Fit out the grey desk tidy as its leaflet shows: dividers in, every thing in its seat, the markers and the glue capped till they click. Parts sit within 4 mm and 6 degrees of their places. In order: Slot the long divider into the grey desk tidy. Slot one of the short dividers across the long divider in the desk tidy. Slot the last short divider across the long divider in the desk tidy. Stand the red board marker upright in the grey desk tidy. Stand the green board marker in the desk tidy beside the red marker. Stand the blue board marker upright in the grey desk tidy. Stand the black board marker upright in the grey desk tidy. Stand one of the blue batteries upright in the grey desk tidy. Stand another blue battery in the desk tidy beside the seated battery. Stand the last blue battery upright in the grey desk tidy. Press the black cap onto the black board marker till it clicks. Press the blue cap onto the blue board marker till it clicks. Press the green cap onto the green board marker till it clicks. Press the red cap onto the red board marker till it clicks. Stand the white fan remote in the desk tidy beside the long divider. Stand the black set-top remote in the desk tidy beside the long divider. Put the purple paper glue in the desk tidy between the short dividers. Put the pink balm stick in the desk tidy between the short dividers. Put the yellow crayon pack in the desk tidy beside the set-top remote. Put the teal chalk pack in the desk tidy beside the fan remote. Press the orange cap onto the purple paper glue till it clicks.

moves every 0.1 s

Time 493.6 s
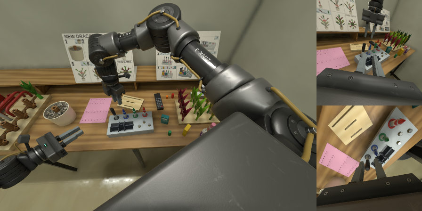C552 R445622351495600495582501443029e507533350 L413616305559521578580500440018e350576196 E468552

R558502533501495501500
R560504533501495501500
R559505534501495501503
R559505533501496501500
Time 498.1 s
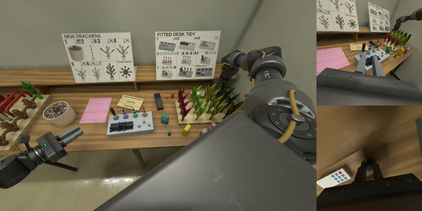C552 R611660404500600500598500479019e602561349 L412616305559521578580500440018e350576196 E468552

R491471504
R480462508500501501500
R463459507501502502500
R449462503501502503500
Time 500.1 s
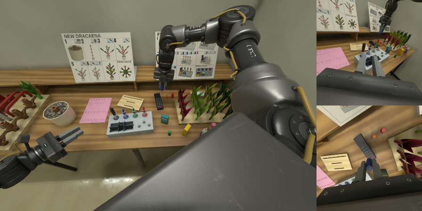C552 R502624380494600502599506484019e561535362 L413616305559521578580500440018e350576196 E468552

R443494465498499499500
R442494464499499499500
R443494464499499499500e443488493
R443493464499498498500e439485488
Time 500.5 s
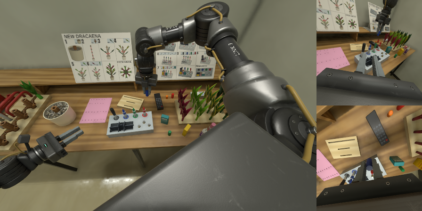C552 R479623365496600500599504485019e539533361 L413616305559521578580500440018e350576196 E468552

R443493464e438489484
R444496465500499498500
R448501467
R455506470500499499500
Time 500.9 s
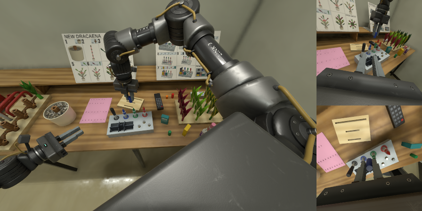C552 R457621351499600500599501487019e515531354 L413616305559521578580500440018e350576196 E468552

R468511478
R481514487500500499500
R493511494
R498505498
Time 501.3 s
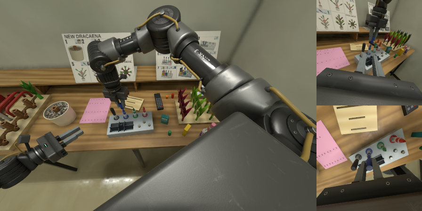C552 R448626345501600500599499487019e504535349 L413616305559521578580500440018e350576196 E468552

hold
hold
hold
R500501501
R501504502
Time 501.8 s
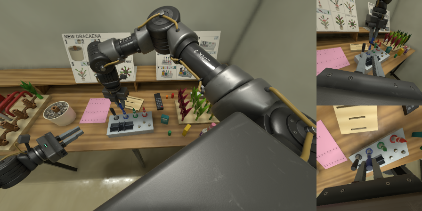C552 R447626345500600500599500487019e504535349 L413616305559521578580500440018e350576196 E468552

R501508502
R500512501
R500514500
R500514500
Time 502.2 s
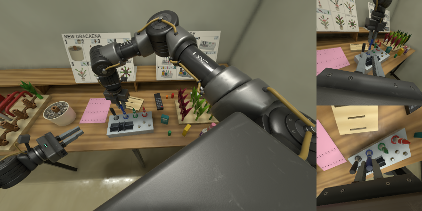C552 R447630345500600500599500487019e504538349 L413616305559521578580500440018e350576196 E468552

R500512500
R500510500
R500509499500499501500
R500509500
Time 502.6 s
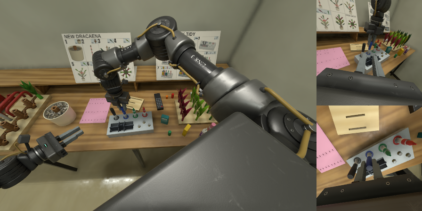C552 R447634345500600500599500487019e503541350 L413616305559521578580500440018e350576196 E468552

R501510500500500500500
R501512500
R501513500
R501512501
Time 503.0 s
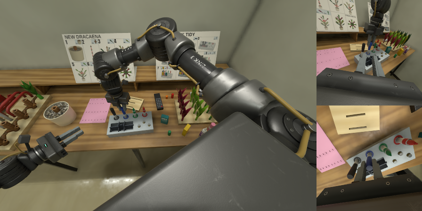C552 R447635346500600500599500487019e503542350 L412616305559521578580500440018e350576197 E468552

hold
hold
R501505501
R501500501
R501499501
